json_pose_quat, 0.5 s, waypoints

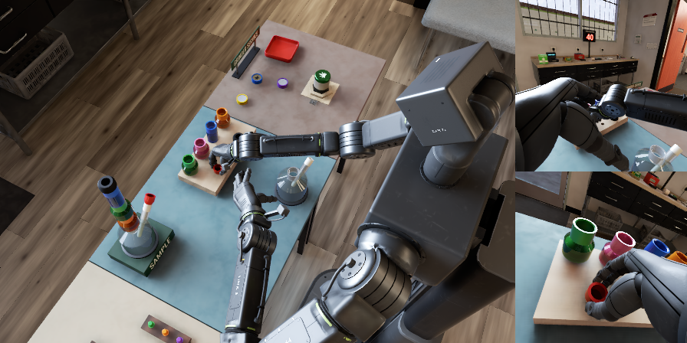R 612 -74 51, 9 26 -96, 94 -34 0, 24, tips 13 20 105, 20 57 106, 5 57 106, -8 34 55, -18 33 50. L 404 18 262, 0 -77 -64, -94 23 -26, 81, tips 13 10 103, 18 -89 104, 3 -90 105, -11 -90 102, -24 -88 86. Base. Camera 121 509 1257, 27 -45 -85, -86 -50 0
{"right": {"position": [0.612, -0.074, 0.051], "rotation": [0.082, -0.811, -0.568, -0.113], "gripper": 0.024, "thumb": [0.013, 0.020, 0.105], "index": [0.020, 0.057, 0.106], "middle": [0.005, 0.057, 0.106], "ring": [-0.008, 0.034, 0.055], "little": [-0.018, 0.033, 0.050]}, "left": {"position": [0.404, 0.018, 0.262], "rotation": [0.243, 0.516, -0.744, 0.347], "gripper": 0.081, "thumb": [0.013, 0.010, 0.103], "index": [0.018, -0.089, 0.104], "middle": [0.003, -0.090, 0.105], "ring": [-0.011, -0.090, 0.102], "little": [-0.024, -0.088, 0.086]}, "base": [0.000, 0.000, 0.000]}

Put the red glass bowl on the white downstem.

{"right": {"position": [0.612, -0.074, 0.054], "gripper": 0.007, "thumb": [0.015, 0.043, 0.097], "index": [0.019, 0.044, 0.102], "middle": [0.005, 0.046, 0.101], "ring": [-0.008, 0.034, 0.052], "little": [-0.017, 0.033, 0.047]}}
